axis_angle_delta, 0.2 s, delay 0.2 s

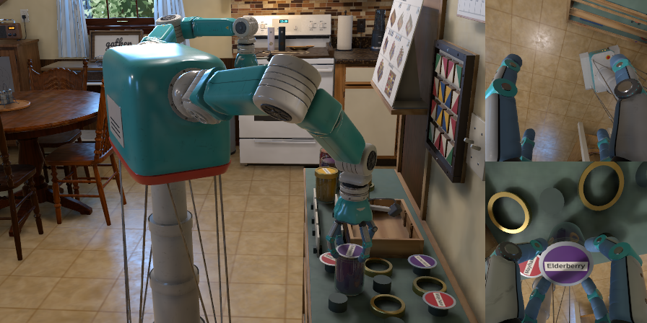R 278 -493 109, 0 1 -100, -100 -3 0, 63, tips 0 -38 123, 39 0 123, 0 38 123, -38 0 123. L 390 342 308, 0 0 -100, 53 -85 0, 126, tips 0 73 123, 73 0 123, 0 -73 123, -73 0 123. Base. Camera -349 -1399 687, 36 87 -32, 92 -39 -2

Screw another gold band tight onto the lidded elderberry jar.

right position: 0.0 0.0 0.0; gripper: 7.6; thumb: 0.0 -0.6 0.0; index: 0.6 0.0 0.0; middle: 0.0 0.6 0.0; ring: -0.6 0.0 0.0
left position: 0.0 0.0 0.0
base: 0.0 0.0 0.0
